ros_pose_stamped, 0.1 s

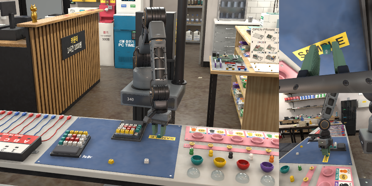R 405 157 28, 0 0 -100, -15 -99 0, 27. Base. Camera 1700 434 651, -91 -26 -31, -28 96 0
pose: {position: {x: 0.4046, y: 0.1569, z: 0.0281}, orientation: {x: 0.997, y: -0.076, z: 0.000, w: 0.001}}
gripper: {position: 0.0266}
base: {forward: 0.0000, left: 0.0000, turn_left: 0.000}

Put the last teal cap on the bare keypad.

pose: {position: {x: 0.4072, y: 0.1555, z: 0.0140}, orientation: {x: 0.998, y: -0.064, z: 0.001, w: 0.001}}
base: {forward: 0.0002, left: 0.0000, turn_left: 0.000}
